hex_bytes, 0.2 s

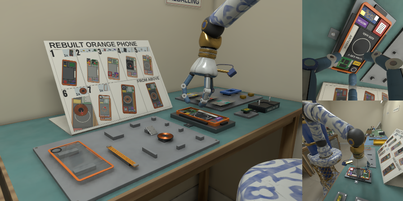R 161 210 772, -17 98 -13, -77 -21 -61, 51, tips 0 -34 147, 29 17 147, -29 17 147. Camera 265, 0 26 97, 100 0 0

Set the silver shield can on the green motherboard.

7618578146DF807834A27800800800800800800800800800
